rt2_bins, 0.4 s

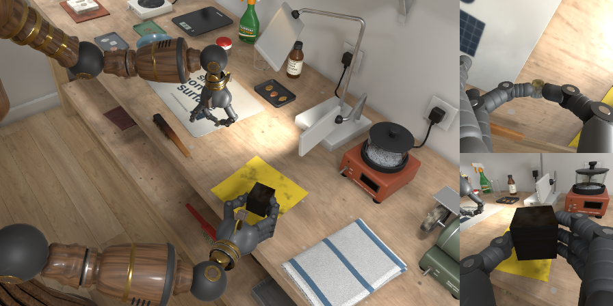R 695 121 1024, 34 94 -9, 94 -34 0, 44, tips 0 -32 145, 23 29 146, 0 29 146, -23 29 146. L 547 489 929, 7 3 -100, 93 -37 6, 9, tips 0 16 129, 23 -82 143, 0 -11 130, -23 -82 143. Camera 682 -499 1820, -7 70 -72, 99 14 4

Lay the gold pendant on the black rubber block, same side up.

0 128 128 128 128 128 128 197 128 128 128 128 128 128 128 128 128 128 128 128 146 87 147 142 106 75 255 128 128 128 128 128 128 128 128 128 128 128 128
